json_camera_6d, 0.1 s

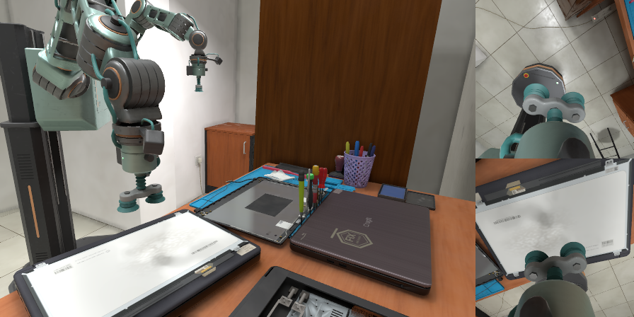R -156 74 472, -3 96 28, -69 18 -70, 40. L -156 -269 1158, -2 96 27, 22 27 -94, 40. Camera 335, 2 -96 -27
{"right": {"position": [-0.156, 0.074, 0.472], "rotation": [0.725, 0.214, -0.654, -0.688, 0.181, -0.703], "gripper": 0.040}, "left": {"position": [-0.156, -0.269, 1.158], "rotation": [0.975, -0.036, 0.219, 0.221, 0.268, -0.938], "gripper": 0.040}}

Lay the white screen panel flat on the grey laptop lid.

{"done": true}
